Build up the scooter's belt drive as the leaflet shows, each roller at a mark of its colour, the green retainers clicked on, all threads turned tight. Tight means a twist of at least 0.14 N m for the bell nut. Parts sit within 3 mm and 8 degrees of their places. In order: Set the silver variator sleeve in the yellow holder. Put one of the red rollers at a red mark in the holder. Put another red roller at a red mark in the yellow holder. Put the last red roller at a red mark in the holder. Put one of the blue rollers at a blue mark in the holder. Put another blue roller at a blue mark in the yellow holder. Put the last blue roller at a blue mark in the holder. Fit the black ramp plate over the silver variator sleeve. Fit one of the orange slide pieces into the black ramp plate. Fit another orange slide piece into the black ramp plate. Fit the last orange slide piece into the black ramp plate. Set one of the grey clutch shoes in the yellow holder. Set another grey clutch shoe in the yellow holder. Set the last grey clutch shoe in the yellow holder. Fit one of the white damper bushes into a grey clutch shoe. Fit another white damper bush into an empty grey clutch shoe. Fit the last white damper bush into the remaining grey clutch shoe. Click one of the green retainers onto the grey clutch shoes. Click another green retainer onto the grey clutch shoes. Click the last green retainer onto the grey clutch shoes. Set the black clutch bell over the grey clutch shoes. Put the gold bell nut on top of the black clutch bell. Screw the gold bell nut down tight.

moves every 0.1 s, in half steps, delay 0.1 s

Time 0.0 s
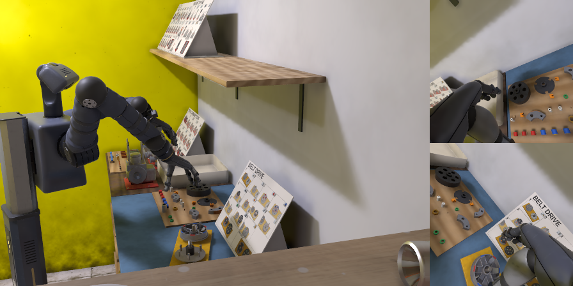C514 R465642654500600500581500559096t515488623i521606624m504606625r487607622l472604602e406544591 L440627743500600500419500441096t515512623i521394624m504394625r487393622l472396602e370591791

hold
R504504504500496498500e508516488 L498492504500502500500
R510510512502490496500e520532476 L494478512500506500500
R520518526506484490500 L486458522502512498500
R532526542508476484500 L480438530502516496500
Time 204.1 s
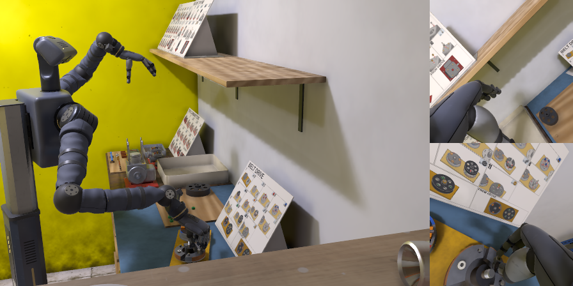C514 R484682605501600499599499485001t515535624i516557625m507545563r490543556l478542551e388622573 L416553761523597510404524487096t515512623i521394624m504394625r487393622l472396602e337552807

Rt501505499i501496499
Rt501500500i500499500
Rt500498500i500501500
Rt500497500i500502500
Rt500496500i500504500
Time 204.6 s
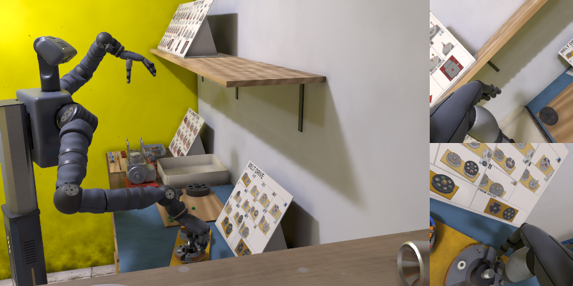C514 R484682605501600499599499485004t515533624i516558625m507545563r490543556l478542551e388622573 L416553761523597510404524487096t515512623i521394624m504394625r487393622l472396602e337552807

hold
Rt500499500i499504500m500500502r500498502l500499501
Rm500499507r500498506l501498506
Rt500499500m500500506r500500505l500499504
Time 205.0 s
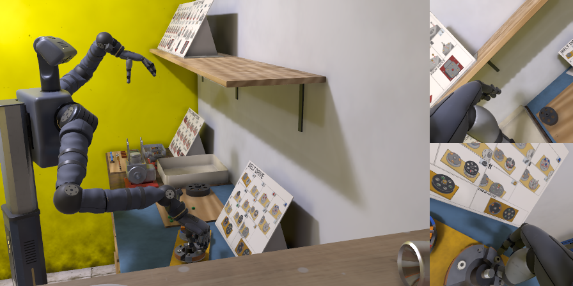C514 R484682605501600499599499485009t515530624i516563625m507545564r490541557l478541551e388622573 L416553761523597510404524487096t515512623i521394624m504394625r487393622l472396602e337552807

Rt500499500i500501500m500500503r500500503l500499503
R500492500m499498504r500500502l500500502
R500474500m499498504r500500502
R500460500r500500502
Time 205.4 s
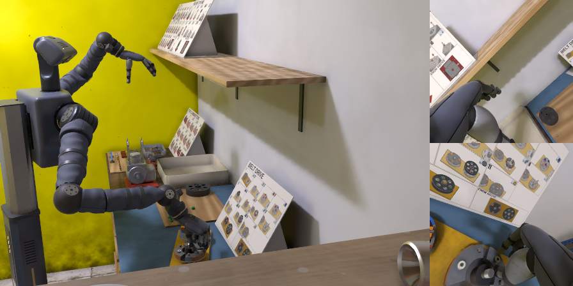C514 R484681605501600499599499485009t515529624i515564626m506543570r490541562l478540556e388621572 L416553761523597510404524487096t515512623i521394624m504394625r487393622l472396602e337552807

R500454502m500501502r500500502l500500502
R500458502r500500502
R500468500502500502500r500500502
R500482500m500501501l501500501
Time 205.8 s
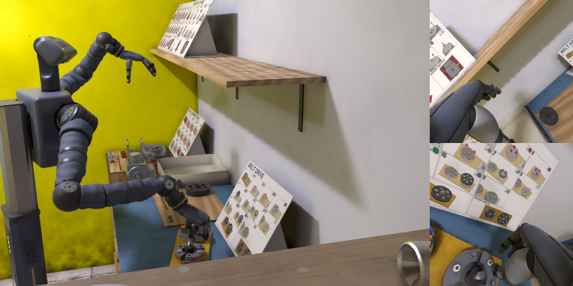C514 R484672605501600499599499485009t515529624i515564626m506543573r490541565l478540558e388619571 L416553761523597510404524487096t515512623i521394624m504394625r487393622l472396602e337552807

Rr500499501
hold
Rl500499501
hold
Rt500499500i500502500
R500498500t500490502i499512502
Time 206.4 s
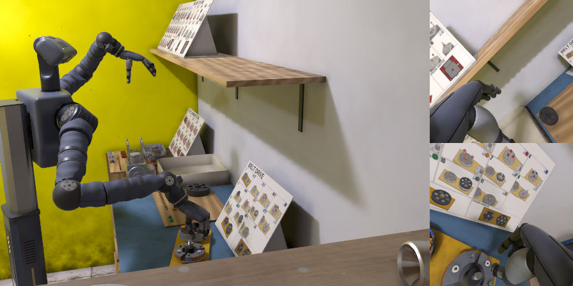C514 R484670605500600500599500485010t515529624i515565626m506544574r490540566l478539560e388618570 L416553761523597510404524487096t515512623i521394624m504394625r487393622l472396602e337552807

Rt500476502i499527501
Rt500466500i500534499
Rt500469497i501528496
hold
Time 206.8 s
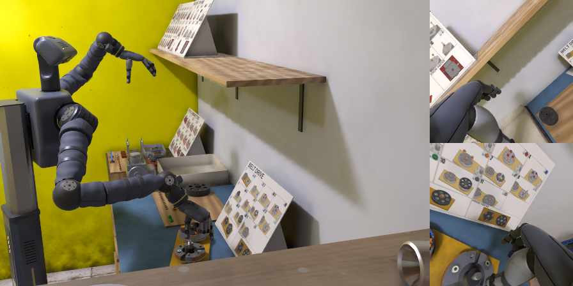C514 R484670605500600500599500485061t515496625i515600625m506544574r490540566l478539560e388618570 L416553761523597510404524487096t515512623i521394624m504394625r487393622l472396602e337552807

Ri500505498
Rt500497499
hold
hold
R492500522t500512501i500493500
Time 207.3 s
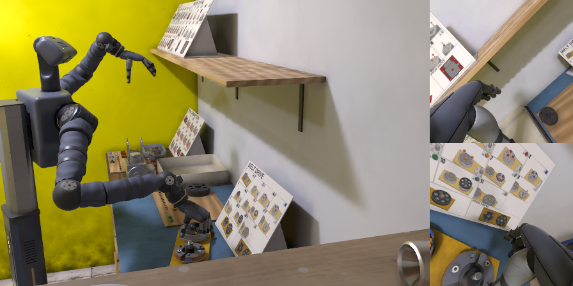C514 R484670605500600500599500485069t515488623i515601625m506544574r490540566l478539560e388618570 L416553761523597510404524487096t515512623i521394624m504394625r487393622l472396602e337552807

R482496544t500516500i500489500e506504502
R479488558t500515498
R481482564t500511493i500490490
R481478568t501512485i501488482
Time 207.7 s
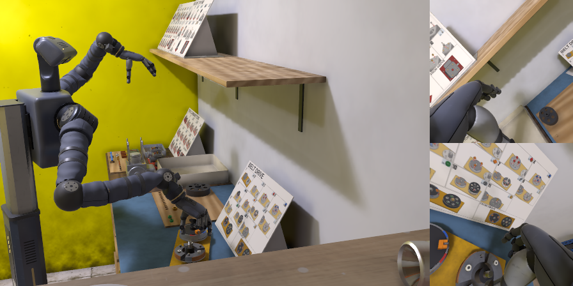C514 R480668615500600500599500485047t515505623i515590625m506544574r490540566l478539560e391620571 L416553761523597510404524487096t515512623i521394624m504394625r487393622l472396602e337552807

R481476568t501510486i501489484
R483476566t501511489i501491491
R485478566t501510495i501490498e546498512
R485484568i500495500
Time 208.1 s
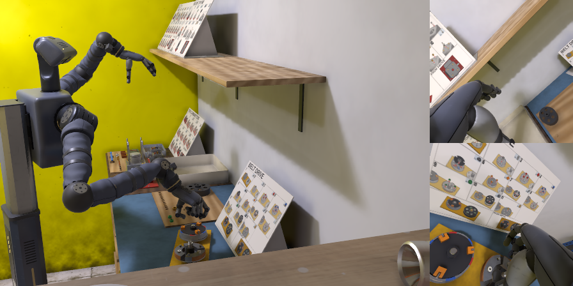C514 R476663630500600500599500485025t517519607i516575608m506544574r490540566l478539560e398621574 L416553761523597510404524487096t515512623i521394624m504394625r487393622l472396602e337552807

R485490570t500503500i501495500
R487500572502500502500
R487508570504500502500
R483516568t500502500i500499500
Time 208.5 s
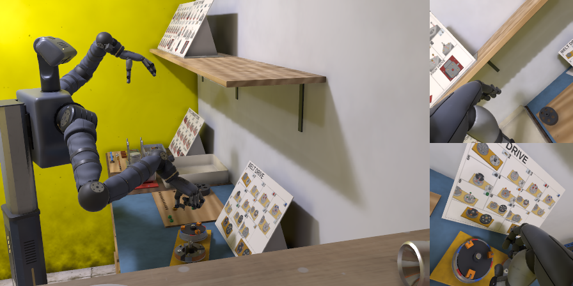C514 R473662645500600500599500485017t517524607i517568608m506544574r490540566l478539560e409624580 L416553761523597510404524487096t515512623i521394624m504394625r487393622l472396602e337552807

R479522566504500500500t500501500
R477526564t500500499i500497499r500500499l501501499
R475528560t501501500i500499500r500501500l501500500
R471530558t500502500i500498500r500501500
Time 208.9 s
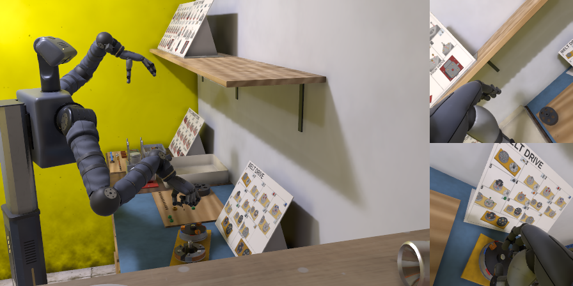C514 R468667660500600502599501485015t517525606i517567607m506544574r490540566l479539559e412634590 L416553761523597510404524487096t515512623i521394624m504394625r487393622l472396602e337552807

R467530558i500501500r500500501e500538546
R463528556t500501500i500501500e498536546
R461528554498500500500e494536546
R460532552
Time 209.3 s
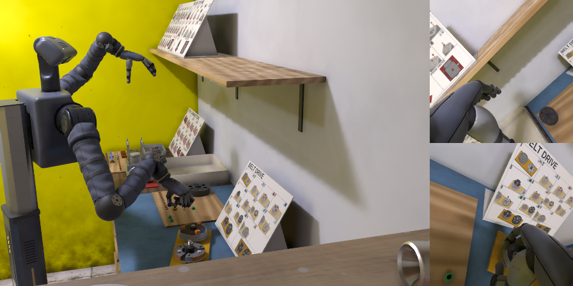C514 R460674672500600502599501485014t517527606i517567607m506544574r490540566l479539560e411642600 L416553761523597510404524487096t515512623i521394624m504394625r487393622l472396602e337552807

R462538548498500500500
R466542538
R474544528498500500500
R484538516
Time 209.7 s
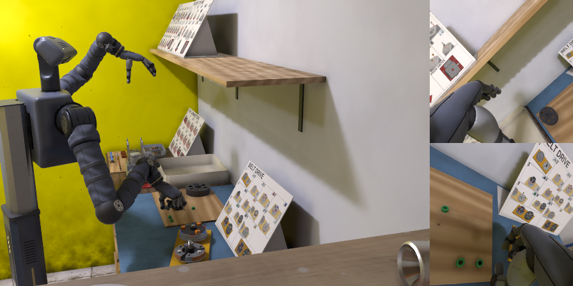C514 R453682682500600500599500485014t517527606i517567607m506544574r490540566l479539560e407648608 L416553761523597510404524487096t515512623i521394624m504394625r487393622l472396602e337552807

R494526508
R498514502
R500504500
hold
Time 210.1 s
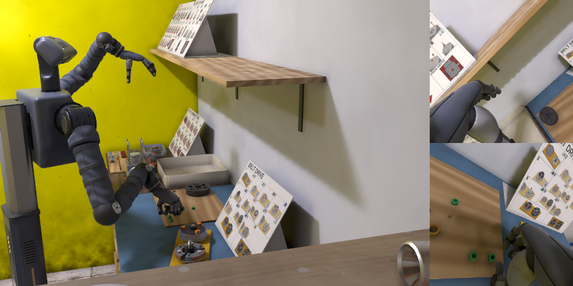C514 R451687683500600500599500485014t517527606i517567607m506544574r490540566l479539560e406649609 L416553761523597510404524487096t515512623i521394624m504394625r487393622l472396602e337552807

hold
hold
R502518504
R502536508
R500536508
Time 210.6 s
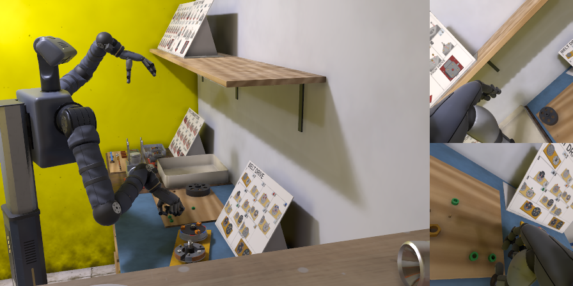C514 R452690684500600500599500485014t517527606i517567607m506544574r490540566l479539560e405650610 L416553761523597510404524487096t515512623i521394624m504394625r487393622l472396602e337552807

R500526504
R500514500
hold
R500500500
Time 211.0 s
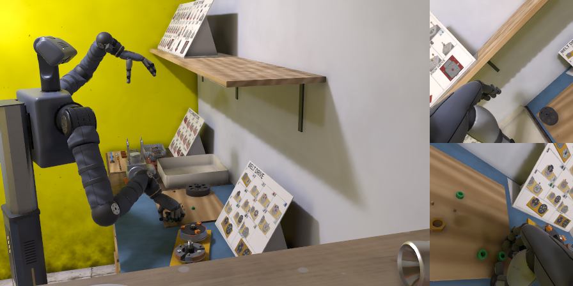C514 R452695685500600500599500485014t517527606i517567607m506544574r490540566l479539560e404650611 L416553761523597510404524487096t515512623i521394624m504394625r487393622l472396602e337552807

Rt500504500i500496500
Rt500505500
Ri500495500
Ri500495500
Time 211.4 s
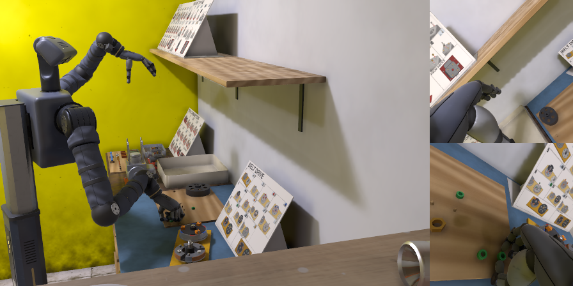C514 R452695685500600500599500485008t517531606i518564607m506544574r490540566l479539560e404650611 L416553761523597510404524487096t515512623i521394624m504394625r487393622l472396602e337552807

hold
Rt500501500i500495500
Rt500502500i500495500
Rt500500499i500499499r500500499l500500499
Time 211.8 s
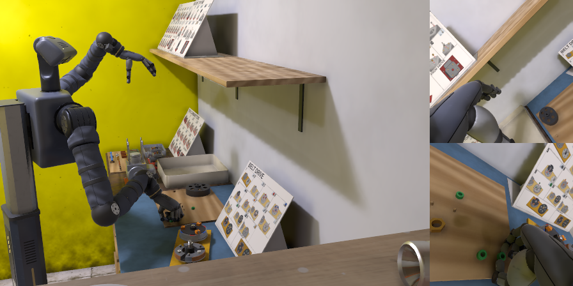C514 R452694685500600500599500485005t517532607i518559608m506544574r490540566l479539560e404650611 L416553761523597510404524487096t515512623i521394624m504394625r487393622l472396602e337552807

Rt501502498i501498498m500500497r500500497l500500498
Rl500500497
Rt501504499i501496499m500500497r500500497
Ri500496499m500500497r500500497l501500497
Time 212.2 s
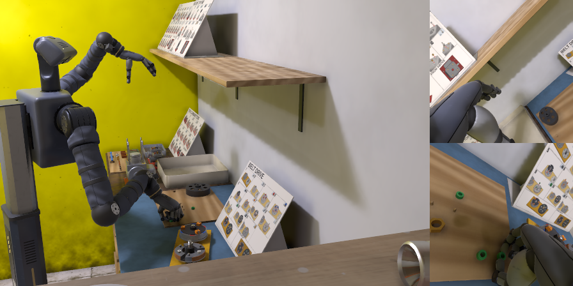C514 R452695685500600500599500485004t518533606i519559607m506544571r490540563l479539557e404650611 L416553761523597510404524487096t515512623i521394624m504394625r487393622l472396602e337552807

Rm500500497r500500497
Rm500500497r500500497l501501498
Rm500500497r500500497l500501498
R500498500
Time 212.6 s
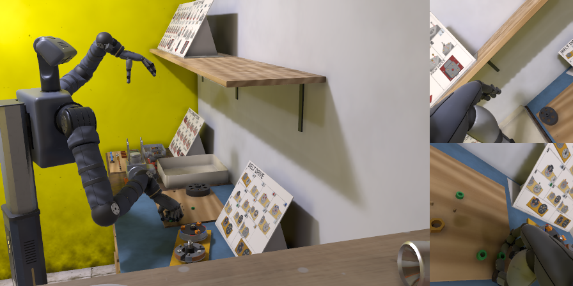C514 R452695685500600500599500485004t518533606i518559608m506544567r490540560l479540554e404650611 L416553761523597510404524487096t515512623i521394624m504394625r487393622l472396602e337552807

R502478498m500501498r500501498l500501498e512494494
R506454494
R516430478
R530418458m500500499r499501499
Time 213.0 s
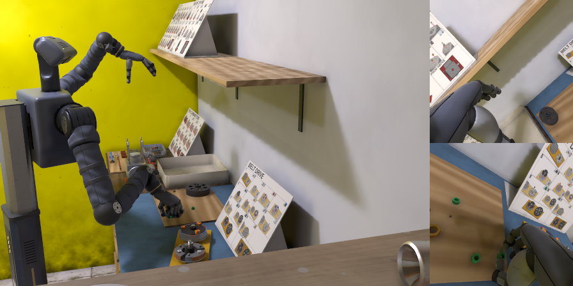C514 R453685683500600500599500485004t518533606i518559608m506545565r491541558l479541552e407648609 L416553761523597510404524487096t515512623i521394624m504394625r487393622l472396602e337552807

R545424438
R555440421500498500500e527444430
R561454411e519434418
R561466405e505430418
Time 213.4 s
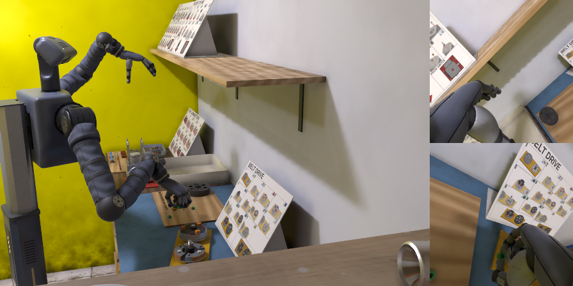C514 R465672666500600500599500486004t518533606i518559608m506545564r490541558l479541552e413637595 L416553761523597510404524487096t515512623i521394624m504394625r487393622l472396602e337552807

R557476401e493426420
R553484397e481428424
R543492392502500498500e461436430
R533500388502498498500e441450441
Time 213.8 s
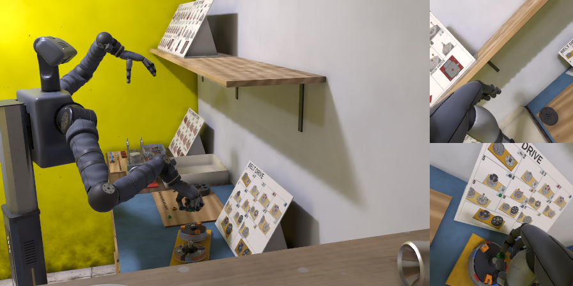C514 R477668644500600501599500486004t518533606i518559608m506545564r490541558l479541552e409622578 L416553761523597510404524487096t515512623i521394624m504394625r487393622l472396602e337552807

R525508386e432466453
R521516386500502498500e434480469
R521532404498504498500e452494482
R523548428e474502494
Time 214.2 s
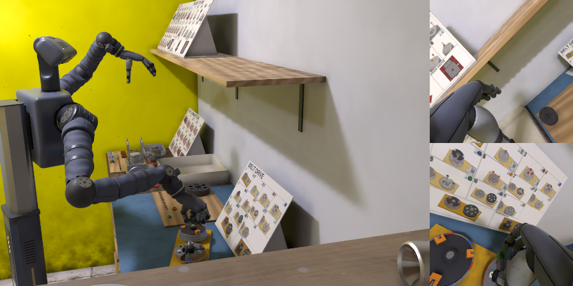C514 R482672620501600501599500486004t518533606i518559608m506545564r490541558l479541552e396616571 L415552760523597510404525487096t515512623i521394624m504394625r487393622l472396602e337552807

R518554458498502498500e490510504
R508550482
R502534496
R498518500
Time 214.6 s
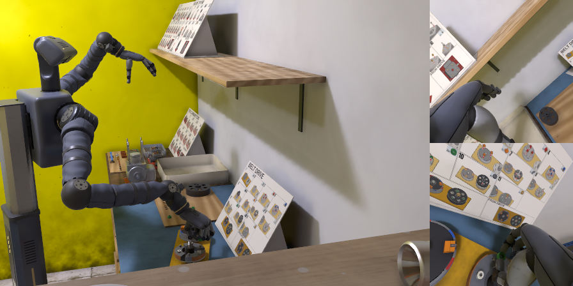C514 R485682615501600501599499485004t518533606i518559608m506545564r490541558l479541552e394619572 L416553761523597510404524487096t515512623i521394624m504394625r487393622l472396602e337552807

R498508502
R500508500
hold
hold
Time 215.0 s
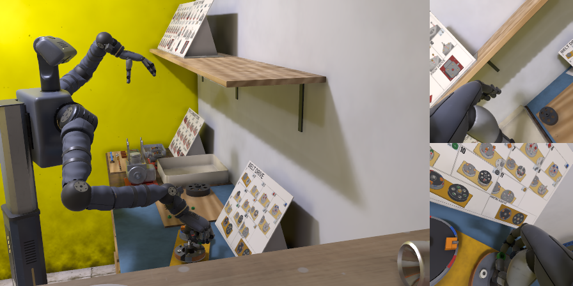C514 R484684615501600501599499485004t518533606i518559608m506545564r490541558l479541552e394620572 L416553761523597510404524487096t515512623i521394624m504394625r487393622l472396602e337552807

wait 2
R500502502
R500506502
R500508500
R500508500
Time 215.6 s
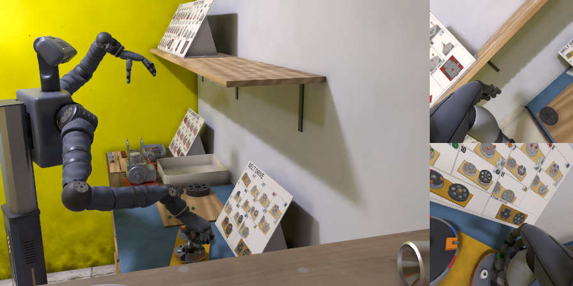C514 R485685615502600501599499485004t518533606i518559608m506545564r490541558l479541552e394620573 L416553761523597510404524487096t515512623i521394624m504394625r487393622l472396602e337552807

R500506500
R500506500
hold
hold
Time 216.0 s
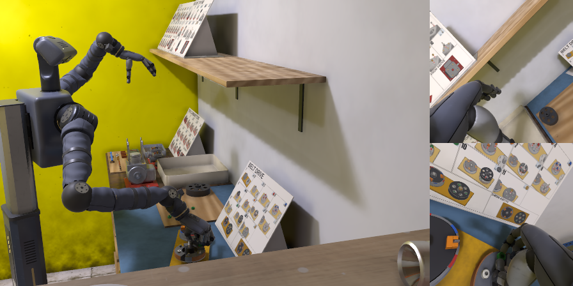C514 R485686615502600501599499485004t518533606i518559608m506545564r490541558l479541552e394621573 L416553761523597510404524487096t515512623i521394624m504394625r487393622l472396602e337552807

hold
Rt500501499i501498499
Rt499500500i500499500
Rt500498500i500502500
Rt500497501i499503500
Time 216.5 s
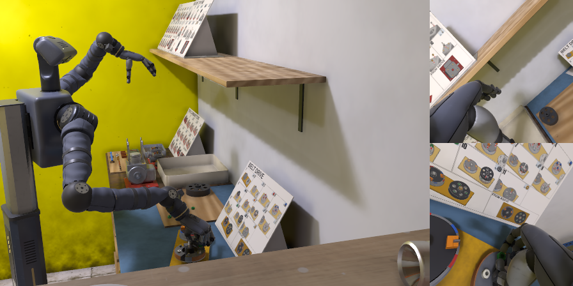C514 R485686615502600501599499485005t518532607i518560608m506545564r490541558l479541552e394621573 L416553761523597510404524487096t515512623i521394624m504394625r487393622l472396602e337552807

Rt500496500i499504500
hold
Rt500499500i500502500m500499504r500500503l500500503
Rm500499507r500500504l500499503
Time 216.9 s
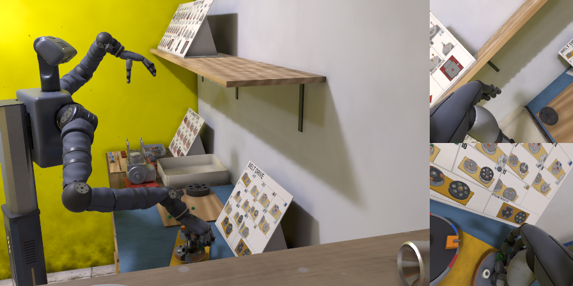C514 R485686615502600501599499485011t518528607i518564608m506545565r490541558l479541552e394621573 L416553761523597510404524487096t515512623i521394624m504394625r487393622l472396602e337552807

R500496500500500502500t500501500m500499507r500499503
R500488502m500500505r500500502l500500502
R500486502m500500503r500500502l500500502
R498488500502500500500r500500502
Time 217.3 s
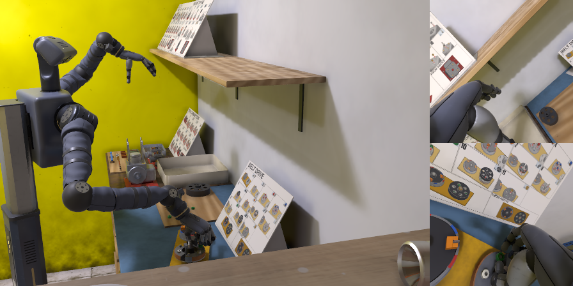C514 R485685615501600501599499485010t518529607i518564608m506543572r490541562l478540556e395620573 L416553761523597510404524487096t515512623i521394624m504394625r487393622l472396602e337552807

R498492500m500500501r500500502l500500502
Rr500500502
Rr500500502
Rt500504500i500495500r500499502l501499502
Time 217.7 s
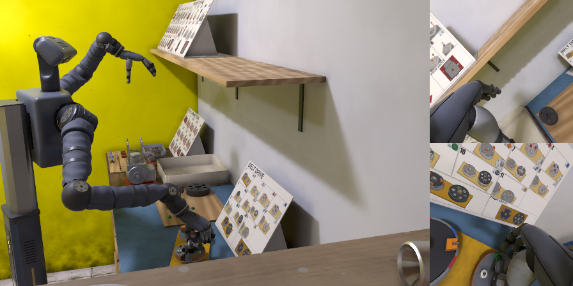C514 R484683615501600501599500485009t518529607i518564608m506543574r490541565l478540558e394620572 L416553761523597510404524487096t515512623i521394624m504394625r487393622l472396602e337552807

Rt500505500
Ri501494500
Ri501494500
Rt500502500i501494500
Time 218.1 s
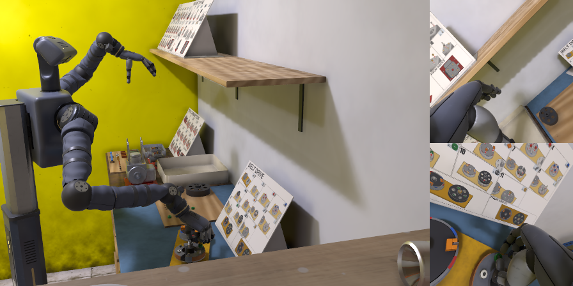C514 R484683615501600501599500485001t518534607i519558608m506543574r490540566l479539560e394620572 L416553761523597510404524487096t515512623i521394624m504394625r487393622l472396602e337552807

Ri501494500
Rt500503499i500495499
Ri500497499
Rt500503500
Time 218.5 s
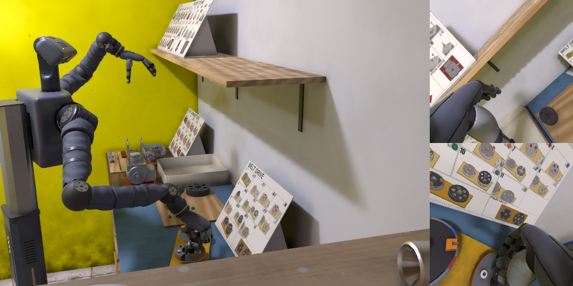C514 R484683615501600501599500485000t518537606i519552608m506543574r490540566l479539560e394620572 L416553761523597510404524487096t515512623i521394624m504394625r487393622l472396602e337552807

R500506500t500503500
R500512500t500504500
R500516500t500505500
R498516500t500502499i500498499
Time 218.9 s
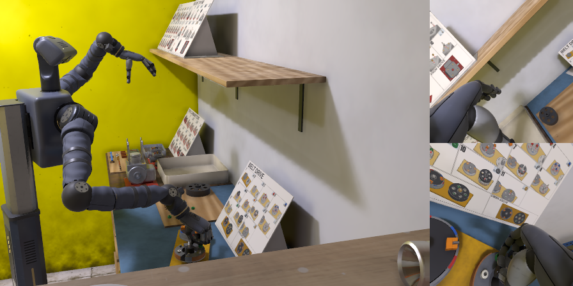C514 R485685615501600501599499485000t517540606i519552607m506543574r490540566l479539560e394620573 L415552761523597510404524487096t515512623i521394624m504394625r487393622l472396602e337552807

R498522500t502510493i502489493m500500498r500501498l500500498
R498526498t503518487i504482487m500500497r500500497l501500497
R496530498t504523483i505479483m500500497r500500497
R496534498t504523484m500500497r500500497l501501497
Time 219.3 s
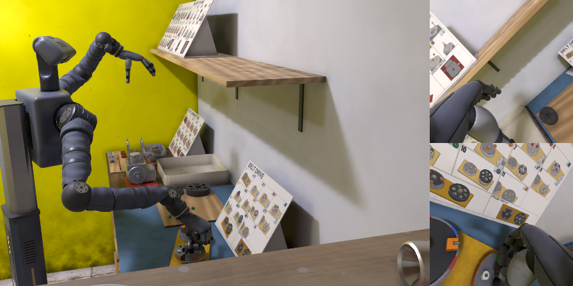C514 R485685615502600502599498485000t517541604i520551605m507543571r490540563l479539557e394621573 L415552761524597510404525487096t515512623i521394624m504394625r487393622l472396602e337552807

Ri505479484m500500497r500500497
Rm500500497r500500497l500500498
Rm500500497r500500497l500500498
Rm500500497l500500498
Rm500500497r500501497l500501498
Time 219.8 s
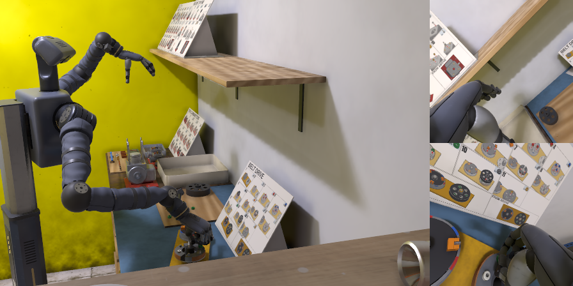C514 R485686615503600502599498485000t517541604i520551605m507543567r490540559l479540554e395622573 L414552761524597510404525487096t515512623i521394624m504394625r487393622l472396602e337552807

Rm500500497l500501498
R496528496i505479485
R496512496t503515491i503487491m500500501r500500501l500500501e502494496
R496492496t501500499i500503499m500500507l500500503
